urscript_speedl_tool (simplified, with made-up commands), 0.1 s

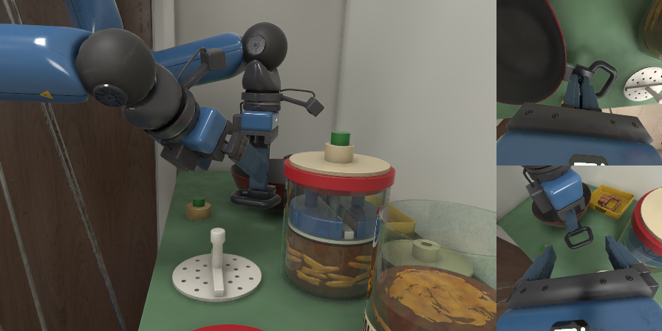R -22 122 527, 49 58 65, 80 0 -60, 94. L 24 170 621, 0 100 0, -20 0 -98, 8. Base. Camera 252, 1 23 97, 100 -3 0

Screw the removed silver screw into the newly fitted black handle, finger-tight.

right: speedl(in_tool([0.000, 0.000, 0.000, 0.00, 0.00, 0.00]), a=5)
right: rq_move(0)
left: speedl(in_tool([0.000, 0.000, 0.000, 0.00, 0.00, 0.00]), a=5)
left: rq_move(192)
set_base([0.000, 0.000, 0.00])
